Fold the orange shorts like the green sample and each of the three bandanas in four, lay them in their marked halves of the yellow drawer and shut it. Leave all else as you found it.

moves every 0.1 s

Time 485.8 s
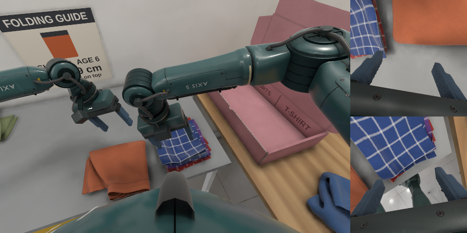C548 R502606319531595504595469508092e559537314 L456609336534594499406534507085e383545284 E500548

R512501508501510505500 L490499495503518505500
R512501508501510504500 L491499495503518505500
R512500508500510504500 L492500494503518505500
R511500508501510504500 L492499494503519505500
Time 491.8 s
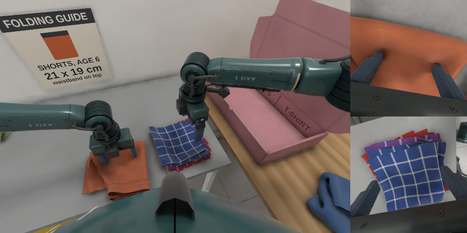C548 R514611337501600500532500405105e583546310 L456633320500600500597500525085e391550292 E500548

hold
L500502500
L500503500
hold
hold
hold
L500503500
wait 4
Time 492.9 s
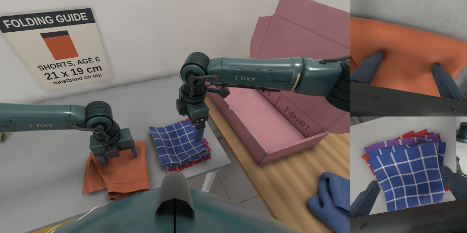C548 R514611337501600500532500405105e583546310 L456633320500600500597500525085e391551292 E500548

L499502500499499500500
L496502502499496500500
L493503504500492500500
L489503507500489500500
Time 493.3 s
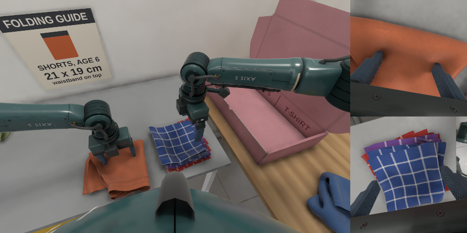C548 R514611337501600500532500405105e583546310 L454633321500600500595500532084e390551291 E500548

L485503508500486500500
L483503509500484501500
L483503508500484501500
L483503508500483500500
